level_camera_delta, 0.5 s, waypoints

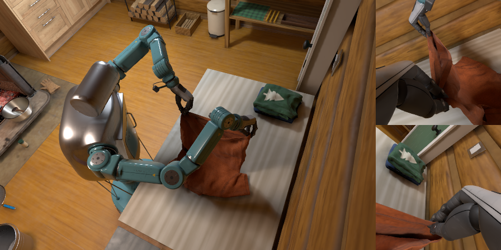R 151 932 550, 16 97 -16, 84 -5 54, 0, tips 13 45 124, 22 48 125, 3 51 127. L -124 930 692, -14 95 -27, -96 -6 27, 0, tips 14 -40 125, 22 -50 126, 4 -47 126. Base. Camera 1223, -9 83 55, 99 11 0

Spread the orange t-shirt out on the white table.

R482501470500500500500t507532481i495476487m503483490 L481501471500500500500t505463480i496527486m501513493 B520524501
